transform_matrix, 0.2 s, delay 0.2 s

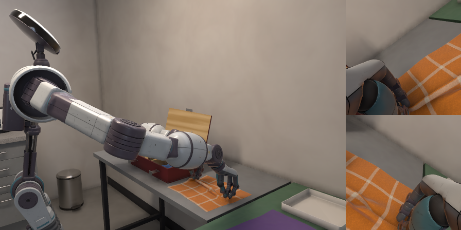R 735 -501 876, -1 0 -100, 100 7 -1, 0, tips 21 51 151, 30 68 154, 6 65 153. L 724 -249 876, 1 1 -100, -100 -7 -1, 0, tips 21 -51 151, 29 -66 154, 6 -65 152. Base. Camera -75 -1516 1493, 46 87 -18, 88 -47 -3
right matrix: -0.073 0.997 -0.007 0.735 0.997 0.072 -0.003 -0.501 -0.002 -0.007 -1.000 0.876; gripper: 0.000; thumb: 0.021 0.051 0.151; index: 0.030 0.068 0.154; middle: 0.006 0.065 0.153
left matrix: 0.074 -0.997 0.007 0.724 -0.997 -0.074 0.008 -0.249 -0.007 -0.008 -1.000 0.876; gripper: 0.000; thumb: 0.021 -0.051 0.151; index: 0.029 -0.066 0.154; middle: 0.006 -0.065 0.152
base: 0.000 0.000 0.000

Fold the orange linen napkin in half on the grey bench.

right matrix: -0.072 0.997 -0.008 0.737 0.997 0.072 -0.003 -0.501 -0.002 -0.008 -1.000 0.879; thumb: 0.022 0.054 0.151; index: 0.030 0.061 0.153; middle: 0.006 0.063 0.154
left matrix: 0.074 -0.997 0.002 0.725 -0.997 -0.074 0.007 -0.249 -0.007 -0.002 -1.000 0.879; thumb: 0.023 -0.066 0.145; index: 0.029 -0.054 0.149; middle: 0.006 -0.063 0.151
